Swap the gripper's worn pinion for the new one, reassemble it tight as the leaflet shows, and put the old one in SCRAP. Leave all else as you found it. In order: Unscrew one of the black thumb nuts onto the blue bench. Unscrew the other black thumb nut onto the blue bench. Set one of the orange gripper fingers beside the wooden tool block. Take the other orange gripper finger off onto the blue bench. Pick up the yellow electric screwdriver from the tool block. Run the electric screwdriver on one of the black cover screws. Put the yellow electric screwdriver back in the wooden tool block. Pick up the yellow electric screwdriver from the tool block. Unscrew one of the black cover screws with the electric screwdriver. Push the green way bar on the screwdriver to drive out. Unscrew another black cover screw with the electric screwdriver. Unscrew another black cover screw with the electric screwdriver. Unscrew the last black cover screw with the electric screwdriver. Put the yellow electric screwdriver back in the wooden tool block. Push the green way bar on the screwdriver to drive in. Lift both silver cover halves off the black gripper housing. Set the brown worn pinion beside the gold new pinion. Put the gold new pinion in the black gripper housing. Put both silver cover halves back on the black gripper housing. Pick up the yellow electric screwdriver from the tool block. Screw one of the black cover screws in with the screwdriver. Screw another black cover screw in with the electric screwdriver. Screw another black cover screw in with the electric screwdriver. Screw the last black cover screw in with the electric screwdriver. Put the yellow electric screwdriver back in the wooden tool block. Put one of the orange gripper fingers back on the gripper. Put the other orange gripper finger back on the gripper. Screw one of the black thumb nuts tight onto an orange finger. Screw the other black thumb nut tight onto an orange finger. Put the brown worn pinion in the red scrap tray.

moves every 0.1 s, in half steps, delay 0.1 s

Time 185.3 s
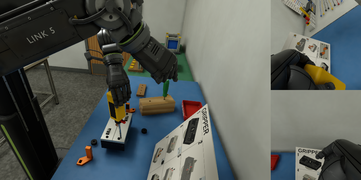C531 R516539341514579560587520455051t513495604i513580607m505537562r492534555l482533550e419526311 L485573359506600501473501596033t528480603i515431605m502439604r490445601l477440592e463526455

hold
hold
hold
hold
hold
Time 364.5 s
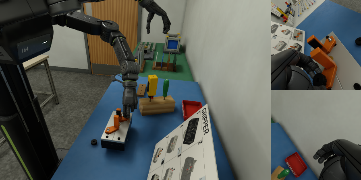C531 R524531433502600499599499512058t512504605i518574606m503575606r489575602l477577591e447499377 L493613391500600501496499600022t513476604i520442605m505442605r492466549l482466544e465540475

L490500499499414501500i499499500e498504517
L491498498497406500500e487544518
L497496497499396499500
L503496497498382496500
L501496496500374497500i501504500m500499500r500500506l500501505e480560453
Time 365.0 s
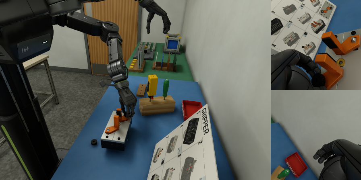C531 R524531433502600499599499512058t512504605i518574606m503575606r489575602l477577591e447499377 L492613391499600501435498576025t513477604i519440605m505440605r492466550l482466545e464542478

L500496497500368497500t500498500i501501500m500501500
L497498497500408497500t501491498i500503499m500503499r499500503l500500502e489522440
L497498497500490497500t502485496i499505499m500506499r499500498l500500498
L497500500501568499500m500505499l501500498e513466536
L499500501500614500500t502486496i499506499m500505499r500500498l501499498
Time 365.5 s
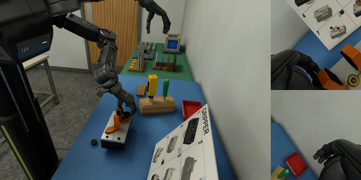C531 R524530433502600499599499512058t512504605i518574606m503575606r489575602l477577591e447499377 L492613390500600500404500528021t512476604i520443605m505442604r491466553l482467548e461550470

L497500503501624501500m500505499r500500498l501499498
L497500503500616500500i499507498r500500498e520440523
L499500501500606500500r500500498l500500498
L501498501499596501500r500500498l500500498
L503498500499592501500
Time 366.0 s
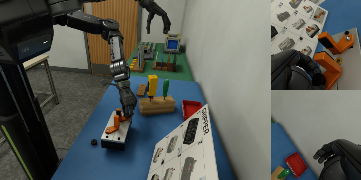C531 R524531433502600499599499512058t512504605i518574606m503575606r489575602l477577591e447499377 L492613391500600501466499594020t513475604i519442605m505442604r492466550l482466545e466537477

L503498500497588500500m500506498r500499498l500499498
L499498499496566502500
L497498497496538502500
L497498497
Lt499487496i500507499m500505499r500499499
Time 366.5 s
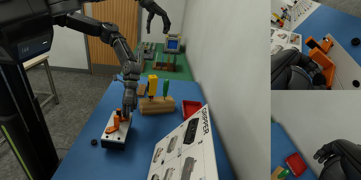C531 R524531433502600499599499512058t512504605i518574606m503575606r489575602l477577591e447499377 L493613391500600500507500600020t514475604i519442605m505442604r492465548l482465543e464542475

hold
L499498499500498500500t499489497i500506499m500504499
L499498499501476499500t500495499i499502499m500502499
L499500499501448499500t501500500i499499500m500500499r500501501
L496500499501428499500t501501500i499498500m500499500
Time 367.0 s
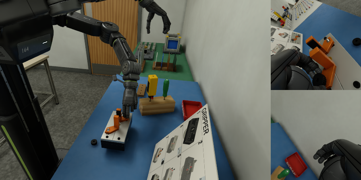C531 R524531433502600499599499512058t512504605i518574606m503575606r489575602l477577591e447499377 L493613391500600500500500600021t513476604i520442605m505442604r492465547l482465543e464542475

L493500499500418500500t501501500m500499500e505476510
L491498498499412501500m500499500e492524515
L494498498497402500500m500501500
L499496499499390499500m500501500
L500496497500378497500t499499500i501502500m500498501r500501507l501502507
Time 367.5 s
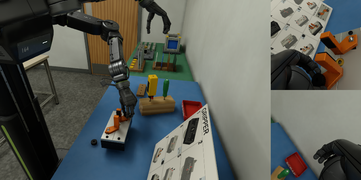C531 R524531433502600499599499512058t512504605i518574606m503575606r489575602l477577591e447499377 L492613391499600501440499580025t514477604i519440605m505440604r492466548l482465543e464540478

L500496497500370497500i501504500e481554440
L500498497500382497500t499500500i500504500e485534430
L497498497500456497500t500495499i499501500m500503500l500500502
L497500500501540499500t501489497i499502499m500506498r500499498l500500499e510478519
L497500503501600499500t502486496i499503499m500507498r500500497l500500498
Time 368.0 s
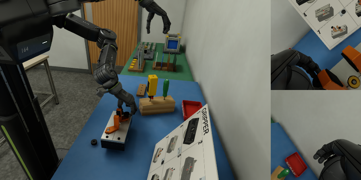C531 R524530432502600499599499512058t512504605i518574606m503575606r489575602l477577591e447499377 L492613390500600499403500524024t512477604i520442605m505440605r492467555l482467550e461550469

L499500507500622500500i500505498e520446550
L499498504500618500500t500487496i500506498r500500498l500500498
L500498503499606501500r500500498l501500498
L501498501499596501500r500500498
L503498500500590500500t499489497i499506499m500505499r500500498l500500498
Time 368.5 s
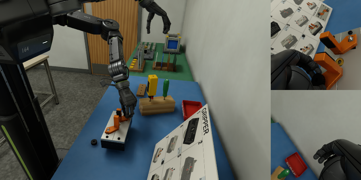C531 R524531433502600499599499512058t512504605i518574606m503575606r489575602l477577591e447499377 L492613391499600501453499588020t513475604i520442605m505441605r492466551l483467546e465539477

L504496498499588499500
L501496499497570500500t499493498i499504499m500504499l500500499
L499498499496518502500t499498500i500501500m500501500r500500501l501500501
L499498499497464500500t499500500i500499500m500499500
L496498499500428500500t499500500i500499500m500498500e507470507
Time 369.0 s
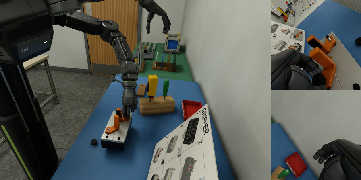C531 R524531433502600499599499512058t512504605i518574606m503575606r489575602l477577591e447499377 L493613391500600500494500600022t514476604i520442605m505441605r492467550l483467545e465540475

L491498498499412501500e495514517
L493498496499404501500e485552516
L497496497499392499500e480568501
L501496499500380497500t500501500i500499500r500500502l500500502
L500496497498372496500i500501500m500504500r500500505l499500504
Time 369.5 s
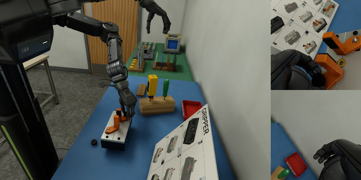C531 R524531433502600499599499512058t512504605i518574606m503575606r489575602l477577591e447499377 L492613391498600501432498573024t513477604i520441605m505439605r492467551l483467546e464543478

L500498497500368497500i499499500e480546426
L498498496500422497500m500504500l500500502e493514448
L497498497501508499500t501496499i500501500m501500500
L499500501501582499500t501490498i500504500m500502499r499499498l500500499e514466545
L498500506501618499500t501489497i500505499r500500497l500500498
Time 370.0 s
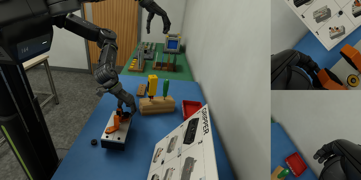C531 R524531432502600499599499512058t512504605i518574606m503575606r489575602l477577591e447499377 L492613390500600500405500531024t512478604i520441605m505442605r492467556l482467550e461550470

L498498506500622500500t500489497m500505498l501500498
L497500503499614501500t499489497i499504499m500506498r500500498l501500498e519436517
L501498501499604501500t499489497i499506499m500507498r500500498l501500498
L503498500500594500500m500508498r500500498l500500498
L503496500499588499500r500500498l500500498
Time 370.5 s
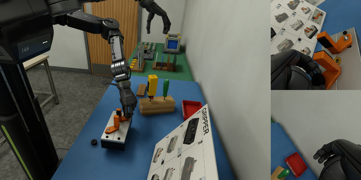C531 R524531433502600499599499512058t512504605i518574606m503575606r489575602l477577591e447499377 L492613391499600501462499592020t513475604i520442605m505442605r492466552l483467547e465538477

L501496499497580500500t499491498i499504499m500506498
L499498499496536502500t499496499i500501499m500502499r499500500l501500500
L499498499497480500500t499500500i500499500m500499500r500500501l500500501
L497498500500438500500t499501500i500498500m500498500
L493498499500420500500e505484507
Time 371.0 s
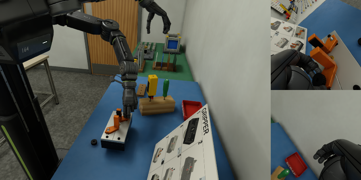C531 R524531433502600499599499512058t512504605i518575606m503575606r489575602l477577591e447499377 L493613391500600501488499599023t514476604i520441605m505441605r492467551l482467546e465539476

L491498498499410501500e491534516
L496498496497402500500
L501496499497388497500i500501500
L500496497498378496500m501499500r500500504l500500504e481560461
L500496497500370497500t500501500i500503500
